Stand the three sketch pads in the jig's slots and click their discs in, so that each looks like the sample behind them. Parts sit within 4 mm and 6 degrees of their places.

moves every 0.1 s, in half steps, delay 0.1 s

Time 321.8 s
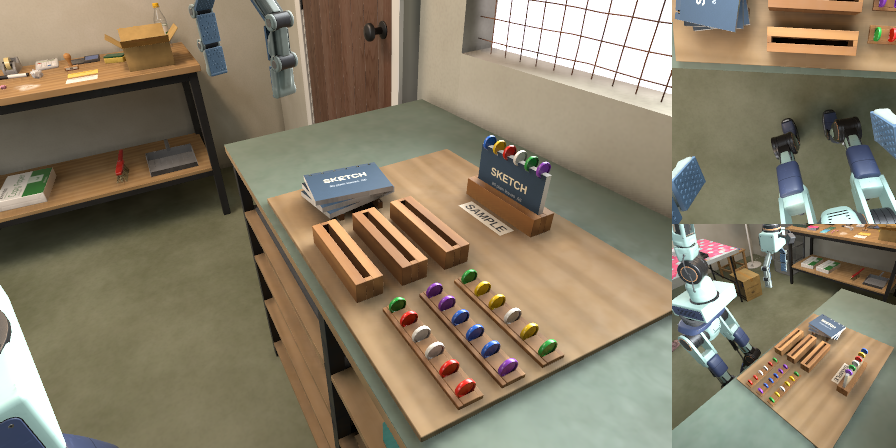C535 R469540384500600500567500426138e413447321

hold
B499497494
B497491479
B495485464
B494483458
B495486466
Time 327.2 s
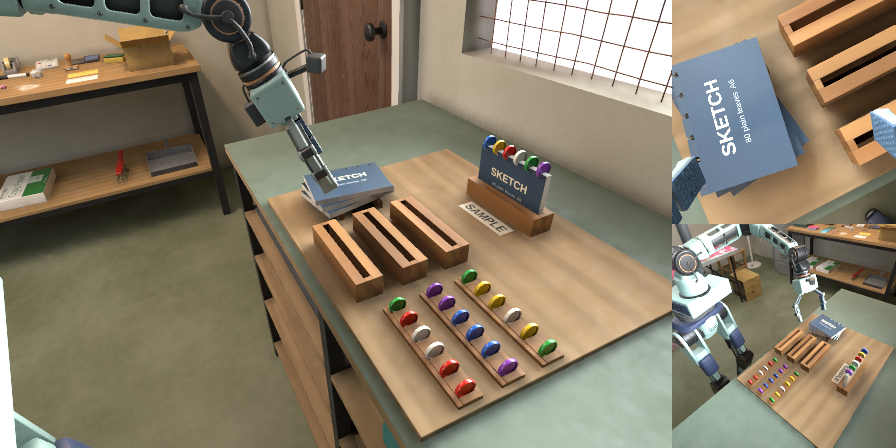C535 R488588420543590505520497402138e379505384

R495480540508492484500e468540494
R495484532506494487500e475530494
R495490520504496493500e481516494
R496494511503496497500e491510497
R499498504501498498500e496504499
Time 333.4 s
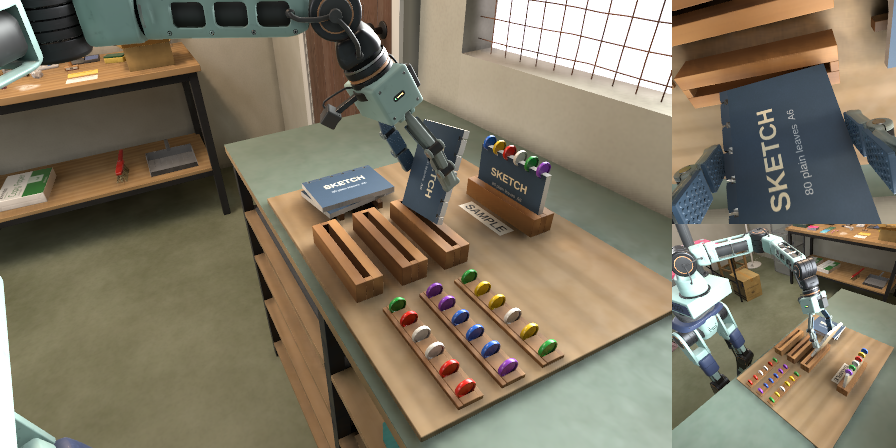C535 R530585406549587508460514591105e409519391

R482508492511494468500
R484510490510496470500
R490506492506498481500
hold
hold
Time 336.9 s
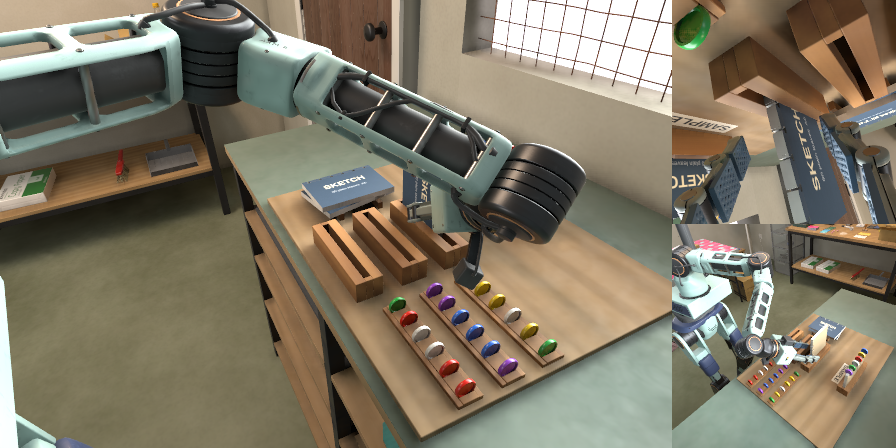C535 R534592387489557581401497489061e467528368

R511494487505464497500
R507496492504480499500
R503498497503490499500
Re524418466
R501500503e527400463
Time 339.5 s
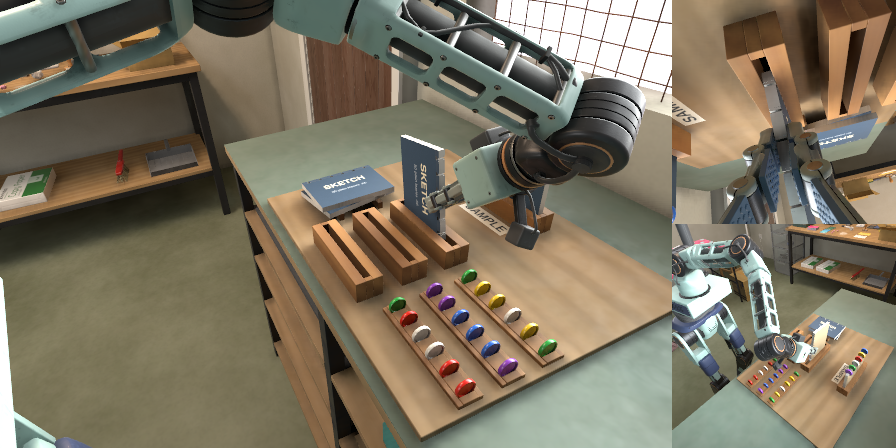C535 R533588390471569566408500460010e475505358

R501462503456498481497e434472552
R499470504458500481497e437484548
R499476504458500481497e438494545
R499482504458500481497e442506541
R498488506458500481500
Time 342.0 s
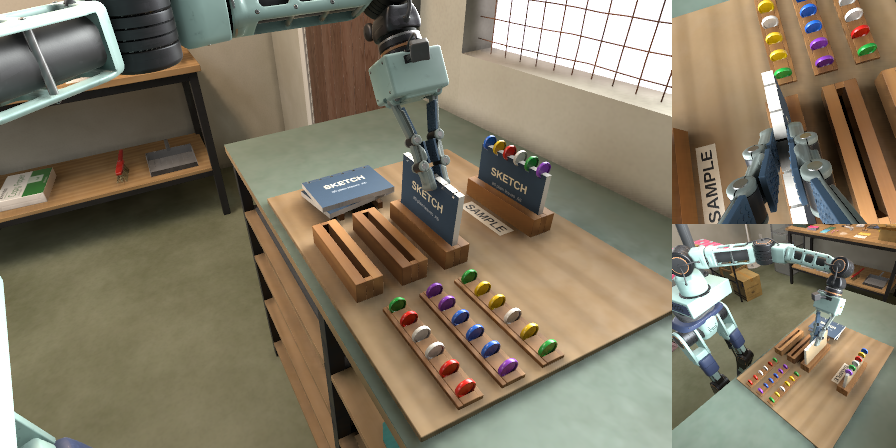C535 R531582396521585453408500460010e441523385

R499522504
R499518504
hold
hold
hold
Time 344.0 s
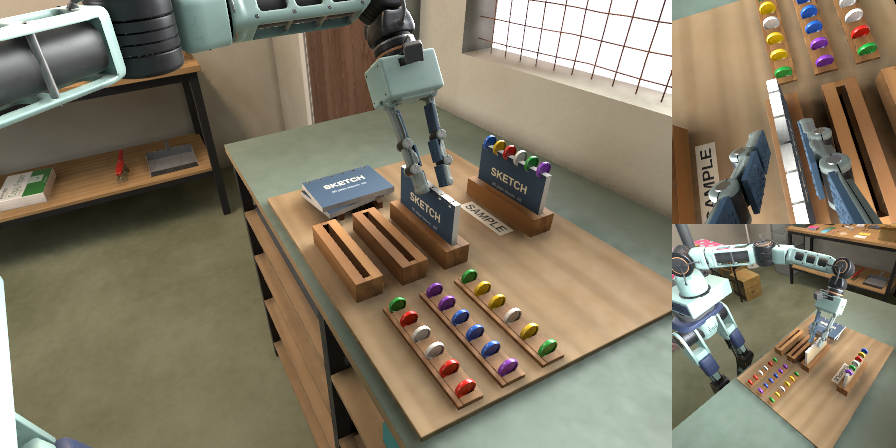C535 R530581397523584451409501459032e440522385

R459472535501452504500e401478524
R451484538501446504521e388486519
R448490541499442502500
R448494541499440502522
R448502541501440504500
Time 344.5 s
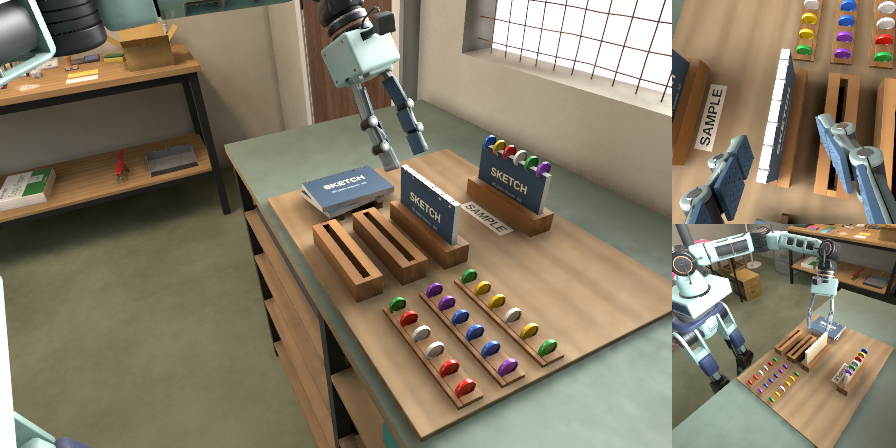C535 R519574406539586467436499424064e413516390

R450506542500442506520
R448514541500440506500e429466486
R448522541501440504517e437468485
R446528541501440504500e449462483
R445532543501440504518e463458483
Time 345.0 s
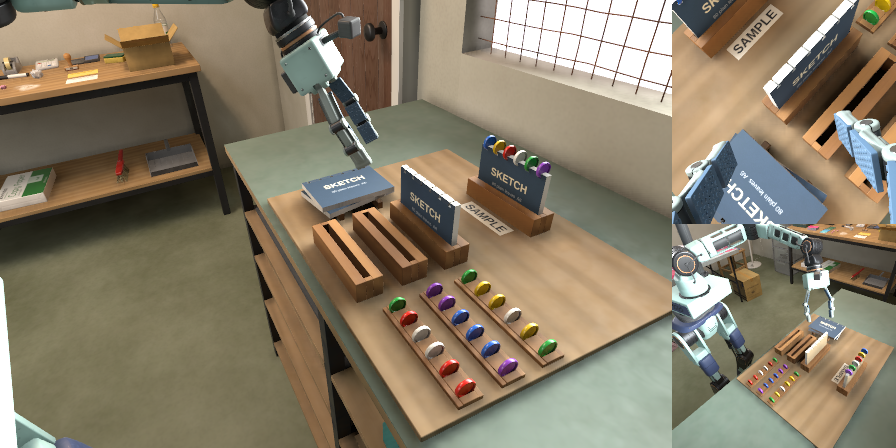C535 R504577417547588493487499401095e392506388

R447536543503442505500e477452482
R454534537503448505518e492456485
R466526526501460504500
R477516518499474502500
R489508509499486502500
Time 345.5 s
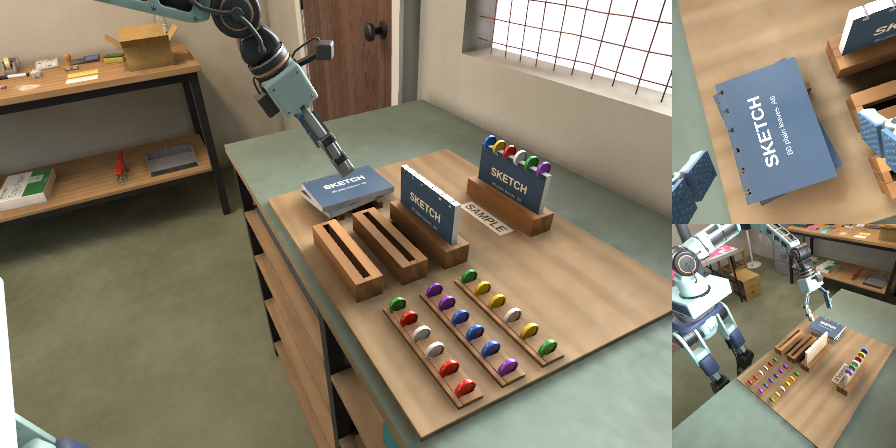C535 R491586428541590517536501407124e386495384

R494504504
hold
hold
hold
R511516506504500493500
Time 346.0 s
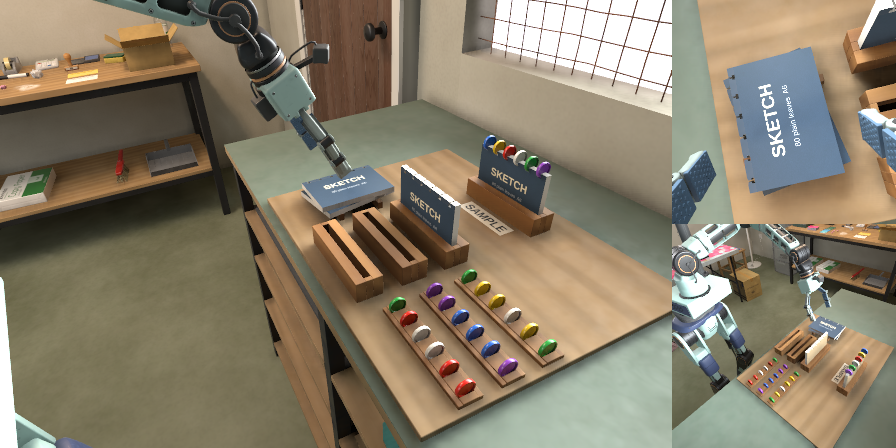C535 R490587429540590519542501409124e387494383

R521534511508500484500
R527546513509502480500
R526546515509502480500e494546513
R523538512507502485500
R516532510503500491500
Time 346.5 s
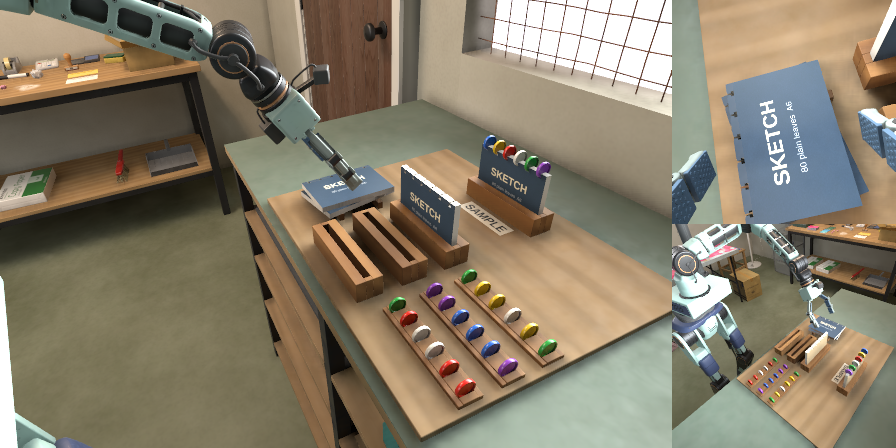C535 R494594431549584523541501409124e386501385

R513526506
R509524505501500498477
R508514503
hold
hold
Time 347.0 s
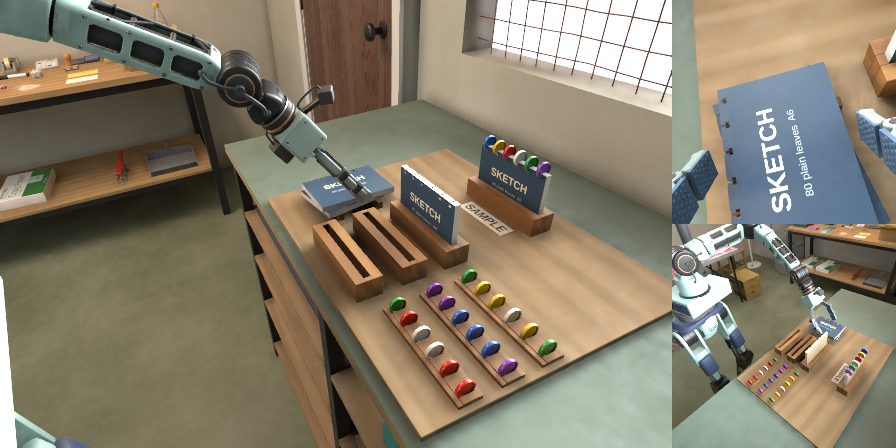C535 R498602434555580525541500409121e388507387

hold
R499500502502500501494
R499496502
R500478500501502503500
R501458498503508503500e487484494
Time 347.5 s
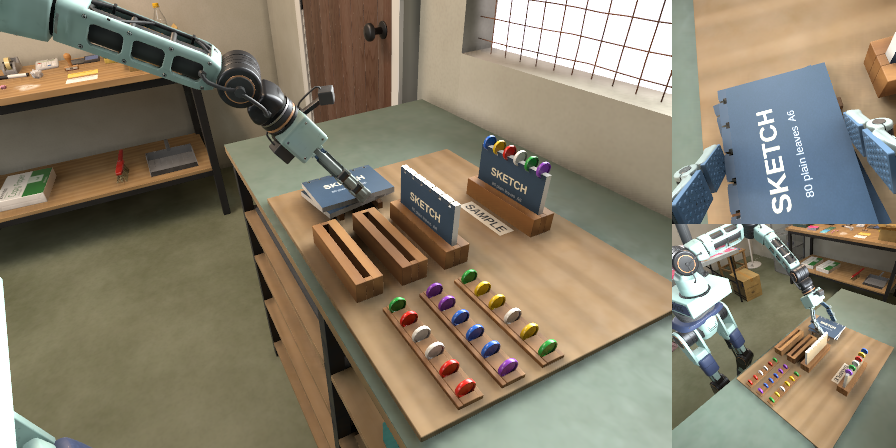C535 R498602434555580525541501409105e388506387

R499452497513522506500
R499456497522536510500
R499458496529550514500
R498460493534556518500
R497462490536560519500e487498496
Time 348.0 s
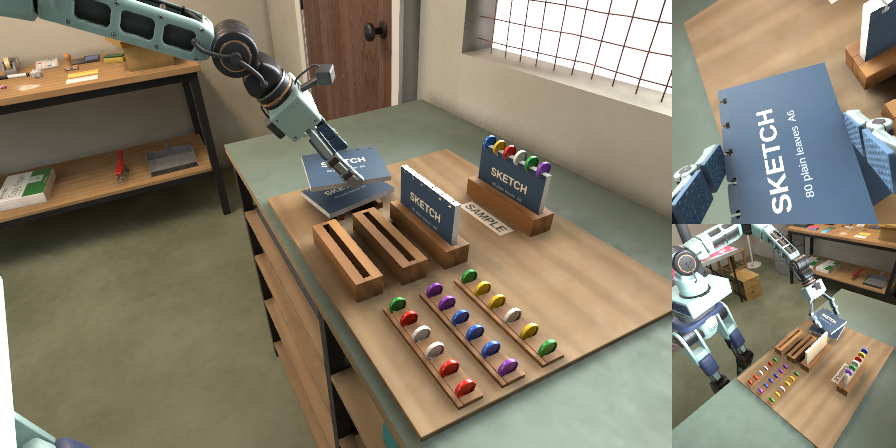C535 R498591433554581523515518403104e385502385

R498462489535562516500e482504496
R494466487535560516500e482504496
R492466485535560514500e485498495
R494468481535560514500e485494493
R494472479535560514500e487500496
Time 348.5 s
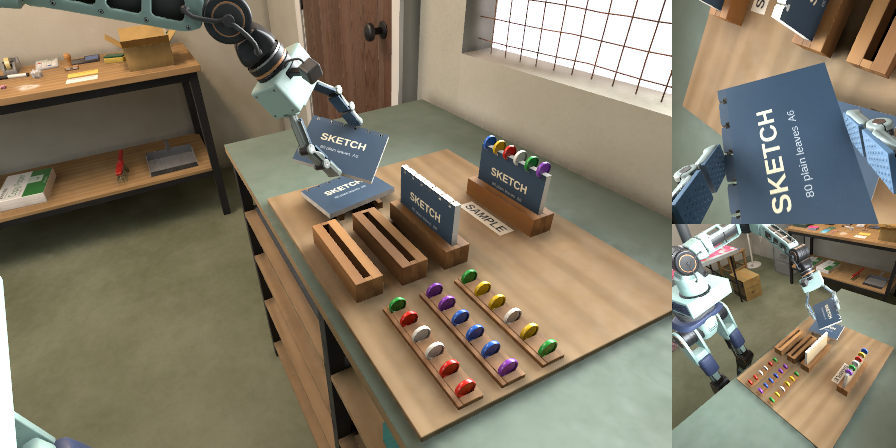C535 R497582430553582520462544418104e381501384

R498476474533562515500
R501480471533562513500
R505486466533562513500
R509490461536562512500e500502500
R515496456534562512500
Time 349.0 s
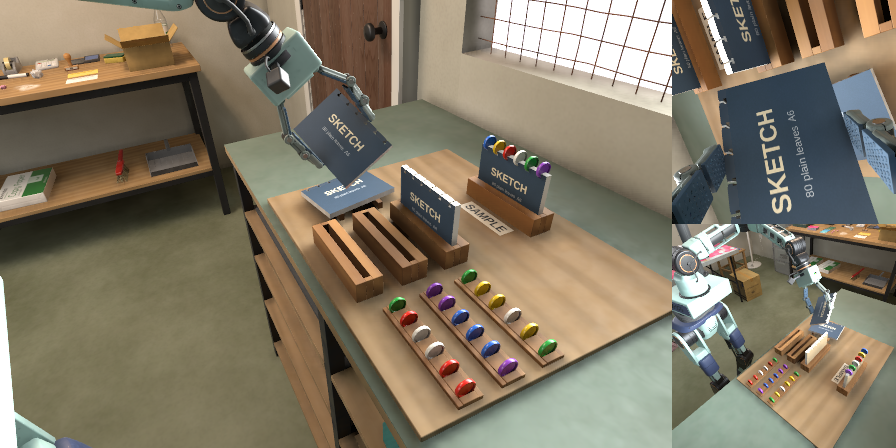C535 R496575422552584516419554477104e379500383

R518502453532564511500
R522506453532564511500
R526510454532562511500e520508509
R532514456533562509500e526512511
R538518458531562508500e534510512
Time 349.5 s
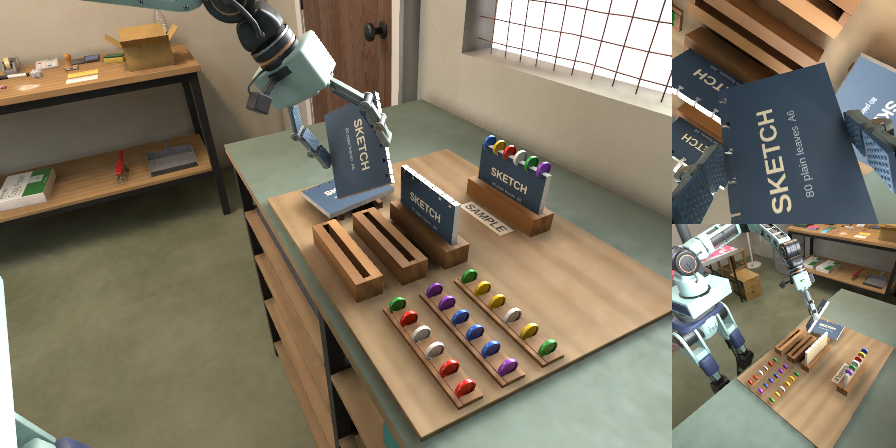C535 R501576411551585512418544537104e382501384

R541522461533562509500e538512513
R540522463529556508500
R529518472521542505500
R519512481514528503500
R510506491508516501500
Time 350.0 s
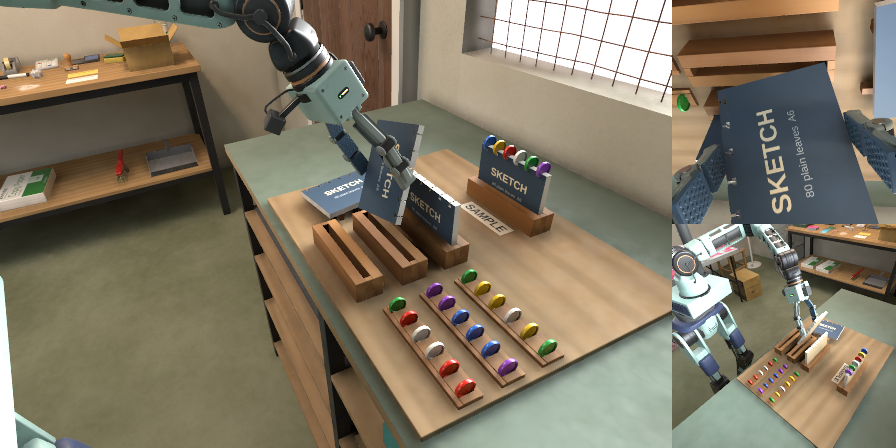C535 R512581400549587509452518586104e392503387

R506502496504508499500
hold
hold
hold
R497508501499500502500
R497514501
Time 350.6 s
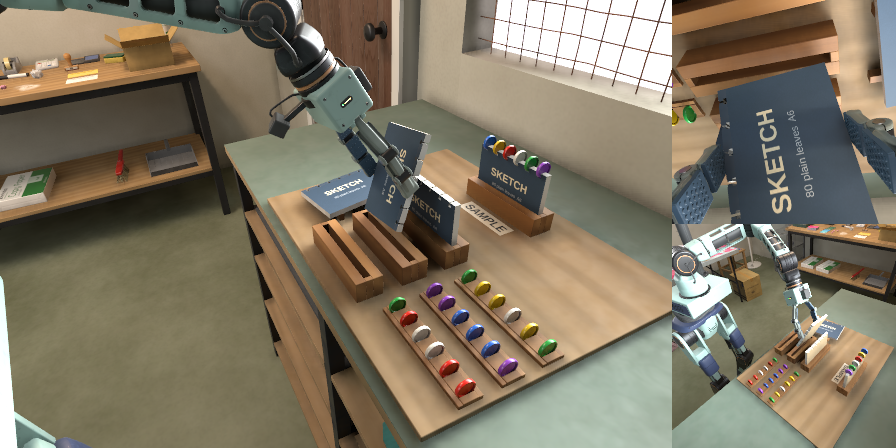C535 R513582398549587508460514590104e393504388

R498514499497498501500
R500508500498498499500
R500504500501500496500
R498502499505498491500e484510499
R494502498508496484500
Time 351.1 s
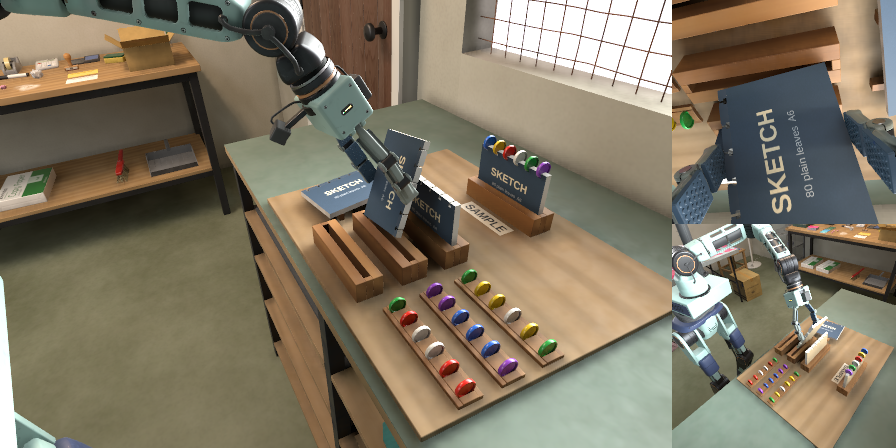C535 R513585398549587508459515590104e394505388

R489500496511496474500
R485502495512496470500e432536490
R482506492513496468500e424566487
R484508490513496467500e426596481
R484510490512496470500
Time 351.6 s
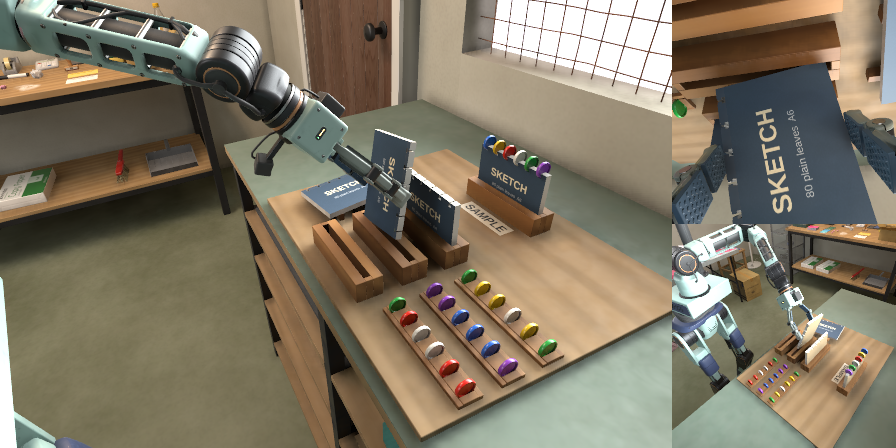C535 R510586397567572519459515590105e378514386

R491506495508498482500
hold
hold
hold
R496510499500500500500
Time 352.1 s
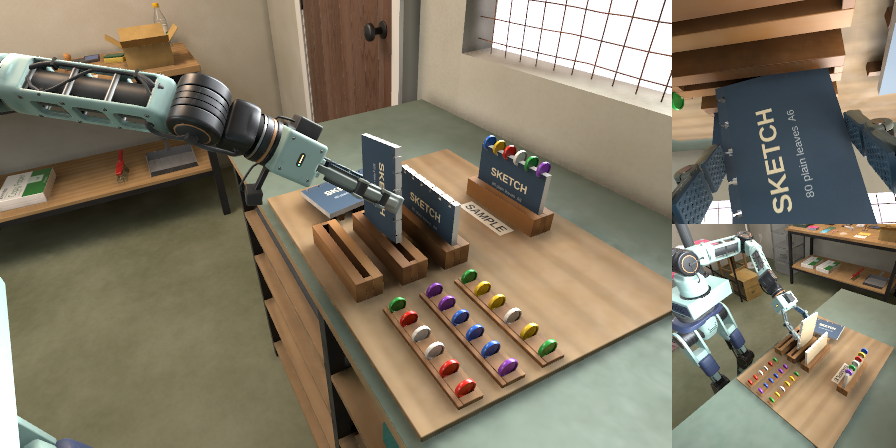C535 R508588396576560524459515590105e369529382

R493522496503500503500
R496532488511500510500
R499534483517500518500
R501528484513500519500
R501516492505500516517
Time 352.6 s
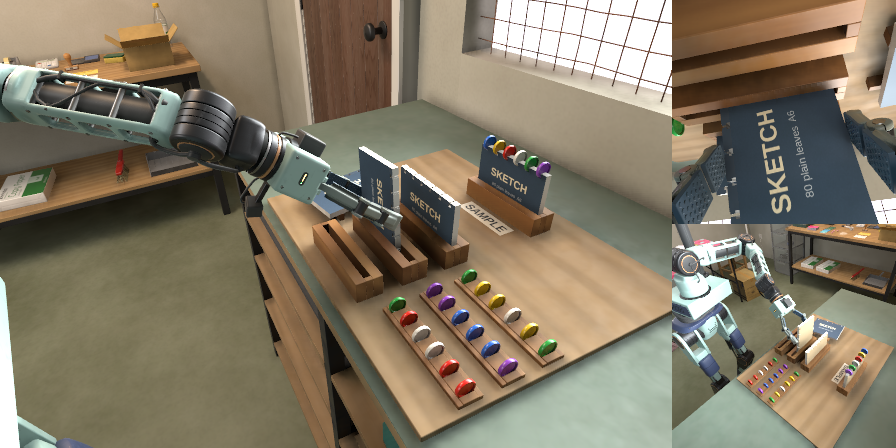C535 R507593394573562528459508591105e372532383

R499508496501500511500
R498504499501500504500e506500502
hold
hold
hold
